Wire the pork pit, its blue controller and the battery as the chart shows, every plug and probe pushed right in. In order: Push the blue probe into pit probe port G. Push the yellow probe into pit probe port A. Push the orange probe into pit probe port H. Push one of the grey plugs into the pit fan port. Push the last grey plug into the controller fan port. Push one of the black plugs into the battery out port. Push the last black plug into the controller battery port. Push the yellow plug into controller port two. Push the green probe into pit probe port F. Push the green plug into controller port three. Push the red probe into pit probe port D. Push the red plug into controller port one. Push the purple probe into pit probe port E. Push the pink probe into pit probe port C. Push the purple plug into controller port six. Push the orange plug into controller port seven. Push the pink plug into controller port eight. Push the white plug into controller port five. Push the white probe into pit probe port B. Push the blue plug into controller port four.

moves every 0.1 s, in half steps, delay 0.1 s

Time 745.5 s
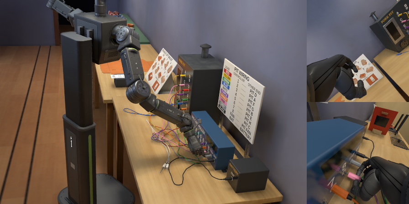C525 R577742615540589521525512404003t515527590i517547592m506538553r492536546l481535542e492660618 L448662822533594508408534479013t514478590i514442592m505463562r492466555l482467550e349592803

hold
Rt502510496i500491495
Rt502511495i500490494
Rt502510495i501491494
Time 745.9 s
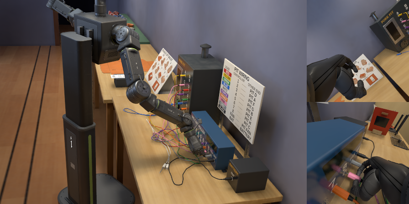C525 R578742615540589521525511404003t515527590i516547592m506538553r492536546l481535542e492660619 L448662822533594508408534479013t514478590i514442592m505463562r492466555l482467550e349592803

Rt502508497i501493496
Rt502509496i500491495
Rt502511495i501490494
Rt502508497i501494497
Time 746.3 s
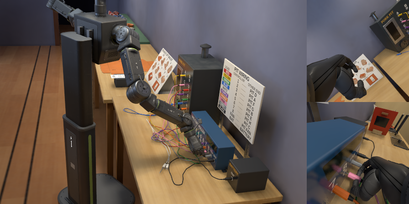C525 R578742615540589521525511404003t515527590i515547591m506538553r492536546l481535542e492660619 L448662822533594508408534479013t514478590i514442592m505463562r492466555l482467550e349592803

hold
R503498501495500499500t502509497i501493496
R505498501484500496500t502511495i502491494
R507498503t502512494i502490493
